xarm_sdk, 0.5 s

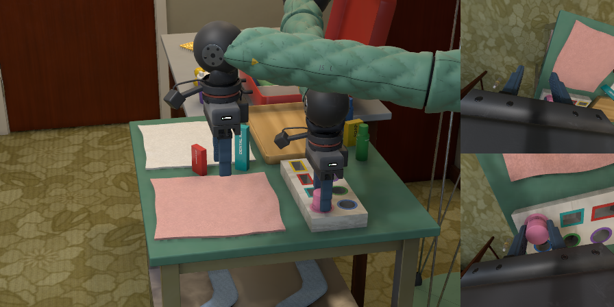R 613 337 50, 0 0 -100, 0 -100 0, 37. L 835 454 213, 0 0 -100, 0 -100 0, 50. Camera 1026 1652 805, -15 -89 -43, -98 17 -1
right.set_servo_cartesian([612.6, 337.1, 49.7, -180.0, -0.1, 0.0])
right.set_gripper_position(282)
left.set_servo_cartesian([834.7, 454.0, 212.9, -180.0, 0.2, -0.1])
left.set_gripper_position(383)

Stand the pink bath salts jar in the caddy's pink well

right.set_servo_cartesian([612.0, 336.9, 48.8, -179.9, -0.1, 0.0])
right.set_gripper_position(398)
left.set_servo_cartesian([834.7, 454.3, 212.8, -179.9, 0.2, 0.0])
